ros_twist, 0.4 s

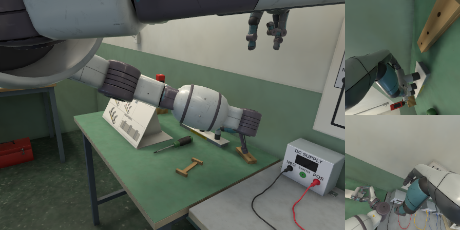R 649 -371 453, 0 0 -100, 82 -58 0, 52, tips 21 9 153, 22 107 155, 9 54 93. L 796 -221 83, 30 85 -44, -94 34 0, 32, tips 15 -23 152, 21 -94 154, 9 -56 79. Base. Camera -121 -499 496, 81 46 -37, 51 -86 4

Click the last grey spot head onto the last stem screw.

right_twist: {linear: {x: 0.000, y: 0.000, z: 0.000}, angular: {x: 0.00, y: 0.00, z: 0.00}}
right_gripper: {position: 0.052}
right_thumb: {thumb_x: 0.000, thumb_y: 0.000, thumb_z: 0.000}
right_index: {index_x: 0.000, index_y: 0.000, index_z: 0.000}
right_middle: {middle_x: 0.000, middle_y: 0.000, middle_z: 0.000}
left_twist: {linear: {x: -0.001, y: 0.000, z: 0.023}, angular: {x: 0.00, y: 0.00, z: 0.00}}
left_gripper: {position: 0.018}
left_thumb: {thumb_x: -0.015, thumb_y: 0.052, thumb_z: 0.010}
left_index: {index_x: -0.008, index_y: -0.058, index_z: 0.010}
left_middle: {middle_x: 0.000, middle_y: 0.000, middle_z: 0.000}
cmd_vel: {linear: {x: 0.000, y: 0.000}, angular: {z: 0.000}}
